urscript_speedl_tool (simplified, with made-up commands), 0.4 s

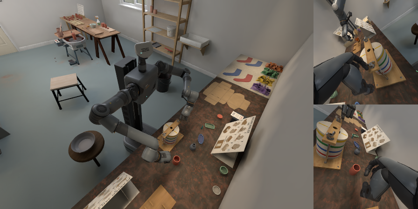R 83 916 352, 1 100 1, 96 -1 27, 7, tips 17 30 108, 25 63 109, 6 44 75, -13 40 66. L 265 904 709, 0 100 -1, 49 1 87, 29, tips 17 -14 124, 26 -74 124, 6 -44 75, -13 -40 67. Base. Camera 1859, 3 72 69, 100 -4 0

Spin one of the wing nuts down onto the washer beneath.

right: speedl(in_tool([0.000, 0.000, 0.000, 0.00, 0.00, 0.00]), a=5)
right: rq_move(235)
right: set_thumb([0.000, 0.000, 0.000])
right: set_index([0.000, 0.000, 0.000])
right: set_middle([0.000, 0.000, 0.000])
right: set_ring([0.000, 0.000, 0.000])
left: speedl(in_tool([0.000, 0.004, -0.007, 0.00, 0.00, 0.00]), a=5)
left: rq_move(170)
left: set_thumb([0.000, 0.000, 0.000])
left: set_index([0.003, -0.011, 0.004])
left: set_middle([0.000, 0.000, 0.000])
left: set_ring([0.000, 0.000, 0.000])
set_base([0.000, 0.000, 0.000])
